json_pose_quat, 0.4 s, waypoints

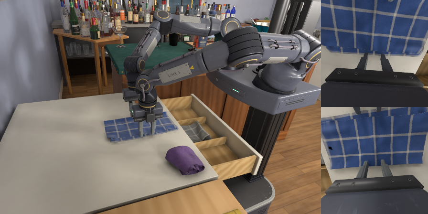R 586 -90 806, 1 16 -99, 100 -7 0, 37. L 593 50 803, 0 -3 -100, -100 7 0, 37. Base. Camera 837 680 1301, -37 -79 -49, -91 41 4
{"right": {"position": [0.586, -0.090, 0.806], "rotation": [0.056, -0.729, -0.680, -0.057], "gripper": 0.037}, "left": {"position": [0.593, 0.050, 0.803], "rotation": [0.011, 0.681, -0.732, 0.009], "gripper": 0.037}, "base": [0.000, 0.000, 0.000]}

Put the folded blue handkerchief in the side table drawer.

{"right": {"position": [0.586, -0.090, 0.794]}, "left": {"position": [0.593, 0.049, 0.792]}}
